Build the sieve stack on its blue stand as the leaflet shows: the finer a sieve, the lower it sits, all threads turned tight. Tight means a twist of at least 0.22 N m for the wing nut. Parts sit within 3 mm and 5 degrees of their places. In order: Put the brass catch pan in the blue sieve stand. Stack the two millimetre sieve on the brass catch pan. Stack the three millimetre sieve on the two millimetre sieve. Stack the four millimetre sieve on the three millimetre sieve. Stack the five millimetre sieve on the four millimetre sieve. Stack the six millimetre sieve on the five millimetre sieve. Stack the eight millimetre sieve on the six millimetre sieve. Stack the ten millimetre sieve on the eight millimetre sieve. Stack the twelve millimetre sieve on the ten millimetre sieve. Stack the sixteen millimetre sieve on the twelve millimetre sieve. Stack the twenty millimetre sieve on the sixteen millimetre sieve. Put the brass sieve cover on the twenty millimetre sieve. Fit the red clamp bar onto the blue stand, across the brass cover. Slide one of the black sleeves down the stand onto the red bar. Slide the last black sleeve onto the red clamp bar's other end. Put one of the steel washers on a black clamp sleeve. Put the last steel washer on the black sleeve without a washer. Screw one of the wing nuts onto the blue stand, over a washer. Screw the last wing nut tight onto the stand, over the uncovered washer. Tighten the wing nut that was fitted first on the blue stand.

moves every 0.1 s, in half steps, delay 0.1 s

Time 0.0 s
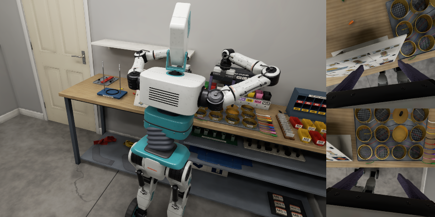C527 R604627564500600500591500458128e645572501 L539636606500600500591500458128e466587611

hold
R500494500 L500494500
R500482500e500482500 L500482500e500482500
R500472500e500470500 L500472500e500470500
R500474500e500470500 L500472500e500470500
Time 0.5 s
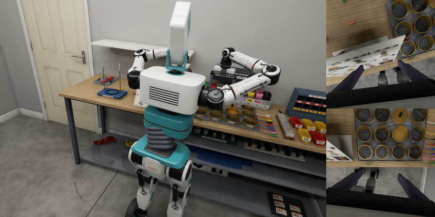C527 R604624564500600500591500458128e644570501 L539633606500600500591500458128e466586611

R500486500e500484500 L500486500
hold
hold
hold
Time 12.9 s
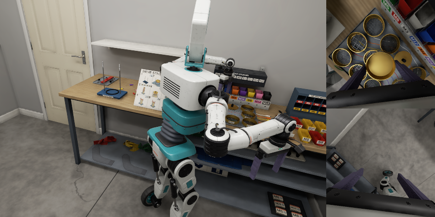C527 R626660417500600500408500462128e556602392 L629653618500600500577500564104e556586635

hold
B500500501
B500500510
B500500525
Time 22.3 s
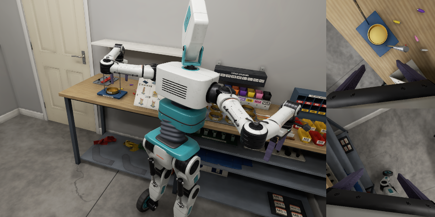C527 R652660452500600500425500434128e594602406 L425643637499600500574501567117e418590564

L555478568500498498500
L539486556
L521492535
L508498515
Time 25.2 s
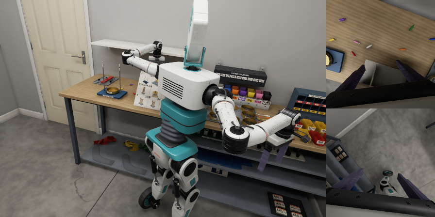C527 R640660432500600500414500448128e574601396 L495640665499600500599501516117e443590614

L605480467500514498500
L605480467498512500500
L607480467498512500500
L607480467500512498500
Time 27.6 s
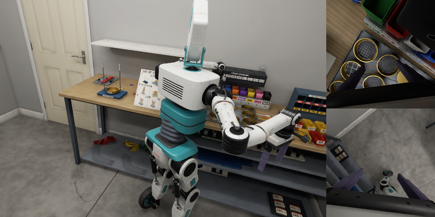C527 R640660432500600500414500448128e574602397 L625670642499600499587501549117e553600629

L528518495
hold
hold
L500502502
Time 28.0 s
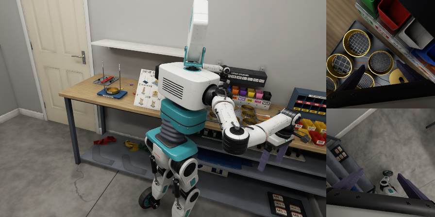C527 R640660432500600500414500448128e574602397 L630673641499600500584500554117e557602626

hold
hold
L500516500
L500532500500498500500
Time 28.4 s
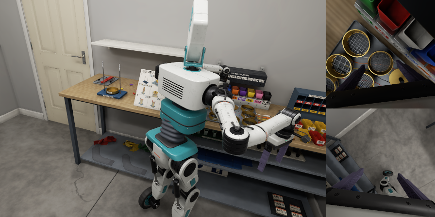C527 R640660432500600500414500448128e574602397 L630673641500600500584500554117e557602626

L500540500
L500536500
L500522500
hold
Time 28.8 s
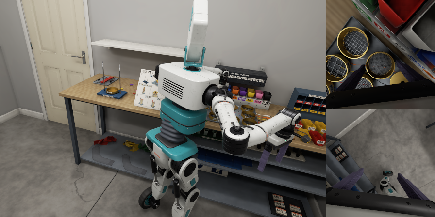C527 R640660432500600500414500448128e574602397 L630681641500600500584500555117e557605625

hold
L500498500500500500476
hold
hold
hold
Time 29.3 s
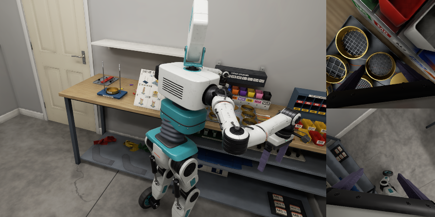C527 R640660432500600500414500448128e574602397 L630682641500600500584500555117e557606625

hold
hold
L500496500
L500478500
L498456498
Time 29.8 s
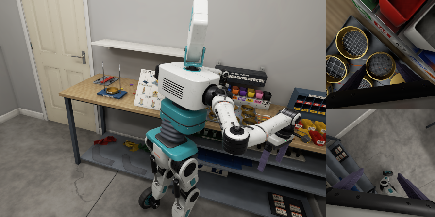C527 R640660432500600500414500448128e574602397 L630680642500600500584500555104e557605625

L490432494
L479416489
L463412482
L449420472
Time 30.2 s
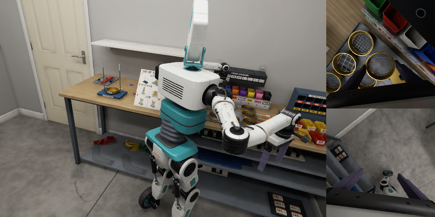C527 R640660432500600500414500448128e574602397 L627666640500600501584499555104e553599629

L451438474
L463460480
L481480489
hold
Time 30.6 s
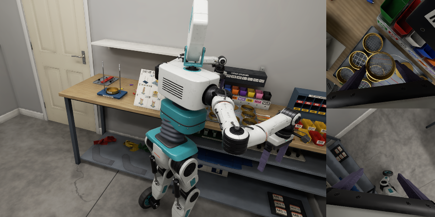C527 R640660432500600500414500448128e574602397 L618654635500600501584500555104e543592635

hold
hold
B500500501
B500500511
B500500529
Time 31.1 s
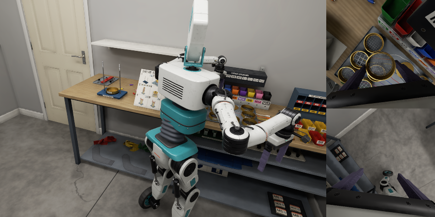C527 R640660432500600500415500448128e574602397 L617654635500600500584500555104e543592635

R500500502 L498500502 B500500545
B500500551
R500500502 B500500547
B500500533
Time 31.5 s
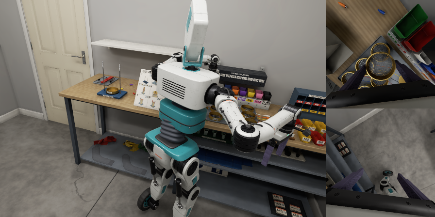C527 R648660445500600500421500439128e588602402 L603654644500600500577500564104e528592636

hold
R501500496 L502498498
hold
hold
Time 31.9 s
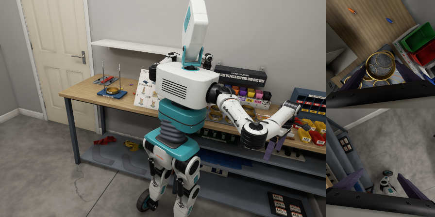C527 R652660452500600500425500434128e594602406 L595654648500600500573500569104e521592635

hold
L500500500
hold
hold
L473494503
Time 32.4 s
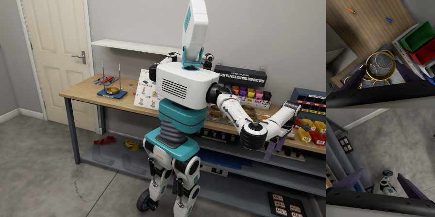C527 R652660452500600500425500434128e594602405 L595654648500600500573500569104e522592635

L445488505
L416480507
L396478509
L386476509
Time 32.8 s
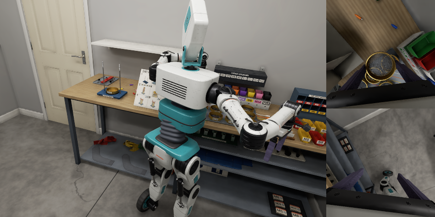C527 R652660452500600500425500434128e594602405 L579650649500600501573499569104e504591639

L382478511
L381478513
L381480515
L381482517
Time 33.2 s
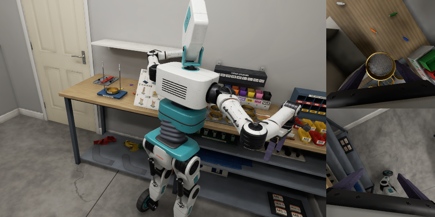C527 R652660452500600500425500434128e594602405 L553646652500600501573499569104e480592638

L383484519
L382486521
L382488521
L382490523
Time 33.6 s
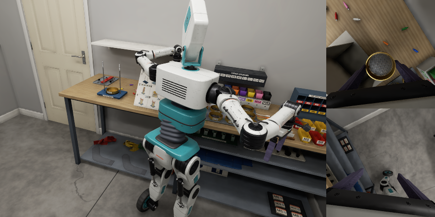C527 R652660452500600500425500434128e594602405 L527643656500600500573500569104e459594630

L383492527
L385496531
L386502536
L388508542
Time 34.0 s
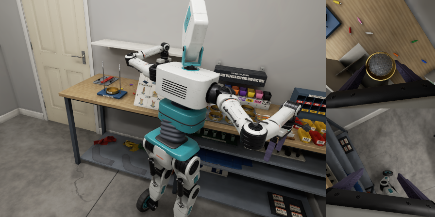C527 R652660452500600500425500434128e594602405 L505642662500600500573500568104e447595623

L389512544500502502500
L391516544
L392518542
L389520532e472508468
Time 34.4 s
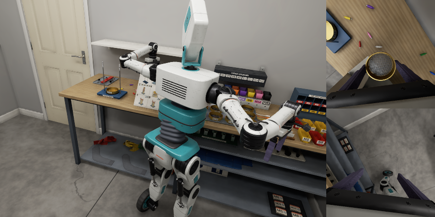C527 R652660452500600500425500434128e594602405 L478645672500600499573500568104e437597613

Re500504502 L387520517502500500500e470514464
L386518489
L394516462
L408514433
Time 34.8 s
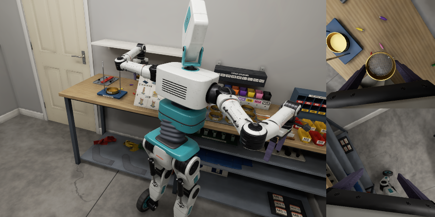C527 R652660452500600500425500434128e594602405 L453650671500600500574500568104e429600601

L425510413500498500500e454496405
L438508401e458478392
Re498492498 L445506394498498500500e466468387
L441506395e478482390
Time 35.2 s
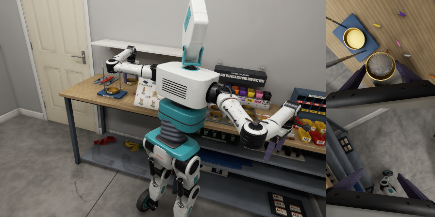C527 R652660452500600500425500434128e594601405 L440652653500600501573499568104e421599584

Re500506500 L432508402498498500500e488502394
L420516419498496500500e496506411
L408526435e499508427
L398532460
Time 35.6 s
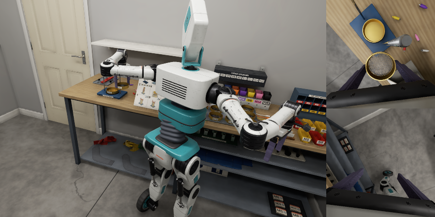C527 R652660451500600500425500434128e594602405 L424655633500600500572500570104e418597561

L391534486500498500500
L391536514
L402536538500498502500e497508554
L439528567e502510581
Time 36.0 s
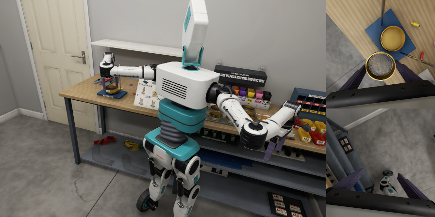C527 R652660451500600500425500434128e594601405 L401662632501600500571499571104e418598557

L476516590e505504598
L504508593e510498590
Re498506500 L519504583e514502576
L522500565
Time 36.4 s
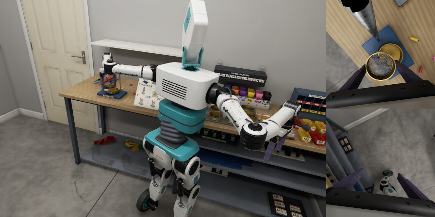C527 R652660452500600500425500434128e594602405 L396666649501600499571500571104e419599576

L516504548
L510516530
L506522517
L503524506
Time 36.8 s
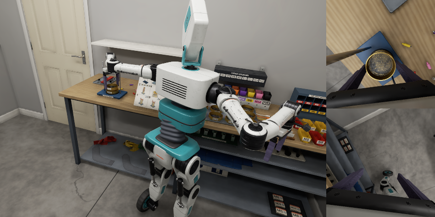C527 R652660452500600500425500434128e594602406 L399669658500600500570500571104e422600586

L500520502
L500510500
hold
L500502500
hold
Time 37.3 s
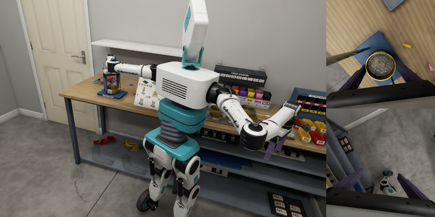C527 R652660452500600500425500434128e594602406 L399672659500600500571500571104e422600587

L500502500500500500512
hold
hold
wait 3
L500496498
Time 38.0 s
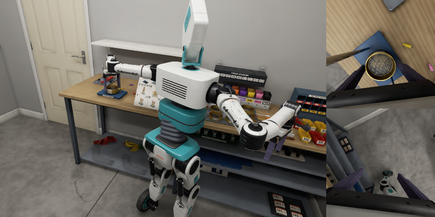C527 R652660452500600500425500434128e594602406 L399672659500600500571500571116e422600587

L500480498
L497464494
L489466464e488496466
Re500496500 L481478431e481500433
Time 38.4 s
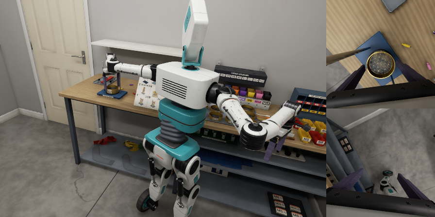C527 R652660452500600500425500434128e594603406 L399667657500600500571500571116e421599584

L478486404e480500407
L489490396e485500399
L525484404500502500500e493498400
L564474424498506500500e500494411
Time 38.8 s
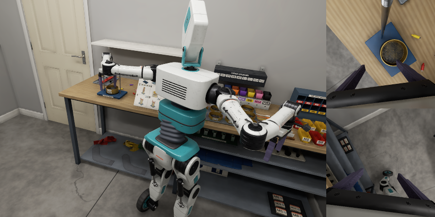C527 R652660452500600500425500434128e594602405 L396664637500600501571500571116e418599562

L595468454498508498500e504496442
L611468484498508498500e501496476
L615472519498508498500e496494518
L609476547498510498500e499494556
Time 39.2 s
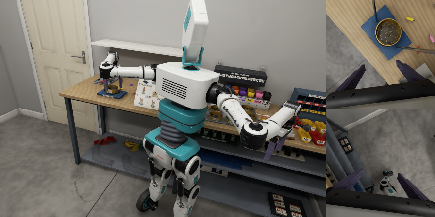C527 R652660451500600500425500434128e594601405 L414658629499600501574500567116e419598554

L600478570498512498500e499492587
L590482582498514498500e505492603
L583484592500514498500e512494608
L578488595500512498500e522496612
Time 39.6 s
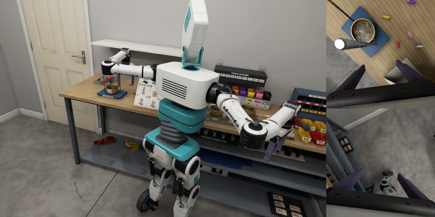C527 R652660452500600500425500434128e594602405 L435653642500600500580501561116e419596570

L581488591500510500500e530496609
L588486582502512500500e537498602
L598484569502512500500e541500590
L606482552502512500500e545504585
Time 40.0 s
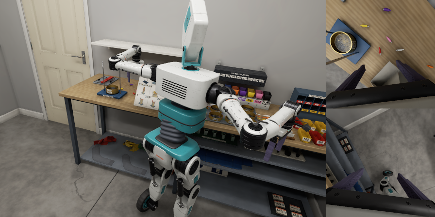C527 R652660452500600500425500434128e594602405 L453650661500600499585501553116e425596594

L614482535502510500500
L619482518502508498500
L619482501500506498500
L618482489500506500500
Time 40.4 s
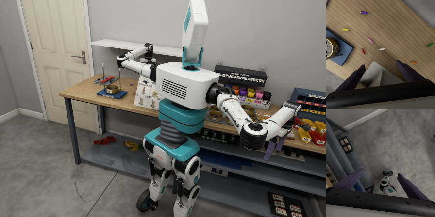C527 R652660452500600500425500434128e594602405 L478646670500600500588500547116e435596611

L618486479
L619488471500504498500
L617494467500506498500
Re502500500 L617500467e563496545
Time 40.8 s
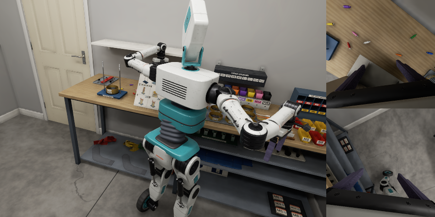C527 R652660452500600500425500434128e594602405 L504643666499600500590501544116e447597622

L617508467500504500500
L617510469500504498500
L615514467
L613516468
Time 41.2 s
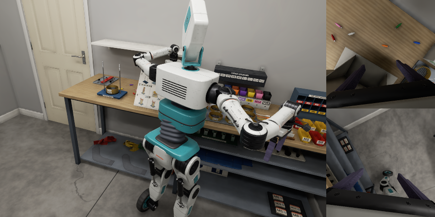C527 R652660452500600500425500434128e594602405 L530644658499600500591501541116e463597632

L609518470500488500500
L603518471500474500500
L601520471500466498500
L601522469500462498500
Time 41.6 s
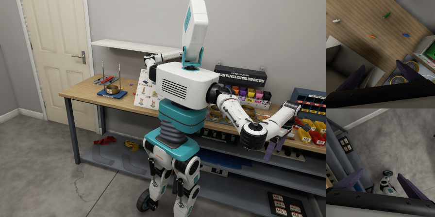C527 R652660452500600500425500434128e594602405 L556648651499600500585501552116e487599639

L605522467500462498500
L611524468500462498500e597502497
L613526468500462498500e600502489
L613526468502462498500e601502481
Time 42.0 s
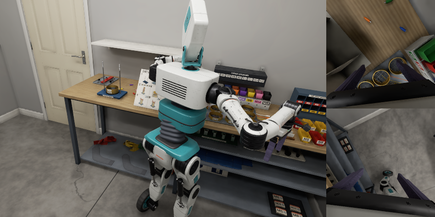C527 R652660452500600500425500434128e594602405 L577653645499600499570501572116e504600640

L613530466502464498500e605508471
L613530466500466498500
L611530466500466498500
L607530470500468498500
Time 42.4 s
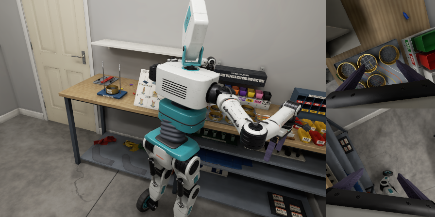C527 R652660452500600500425500434128e594602405 L601659637499600500547501588116e527601633

L590524475502474498500
L567520481502482498500
L536510491502490498500
L512504500
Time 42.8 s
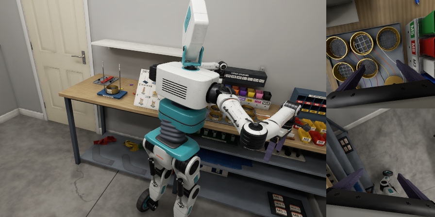C527 R652660451500600500425500434128e594602405 L622665631499600500528500596116e548602619

L501500504500500498500
hold
hold
hold
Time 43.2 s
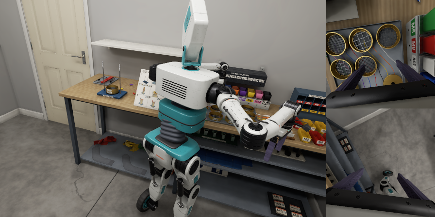C527 R652660452500600500425500434128e594602405 L622665631500600500527500596116e548602619

B500500497
B500500487
B500500473
R500500498 L502500496 B500500459
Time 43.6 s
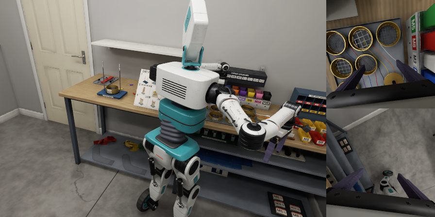C527 R651660449500600500423500436128e592602405 L625665629500600500530500595116e550602619

B500500448
R498500498 B500500439
B500500432
B500500428
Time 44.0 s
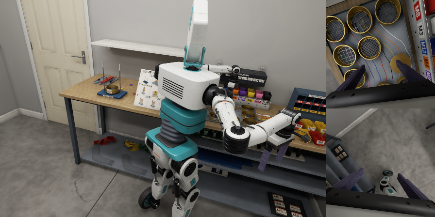C527 R638660430500600500414500450128e575602397 L643665611500600500545500589116e566602615

R500500498 L502498498 B500500426
B500500428
B500500433
B500500440
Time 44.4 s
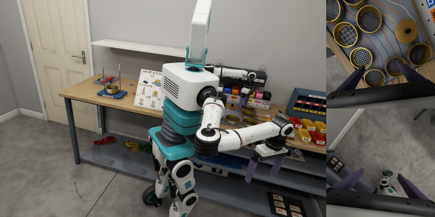C527 R617660408500600500405500470128e548602391 L662665584500600500564500577116e588602605

R501500502 L499500503 B500500449
B500500461
B500500475
R501500502 L501502502 B500500489
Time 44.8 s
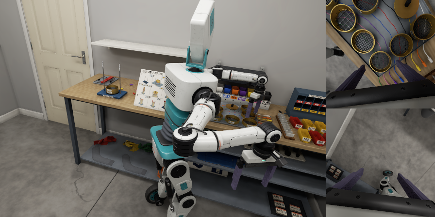C527 R601660397500600500401500484128e526602390 L671664565500600500575500567116e603602595

R503500503 L500502504
R503500501
hold
hold
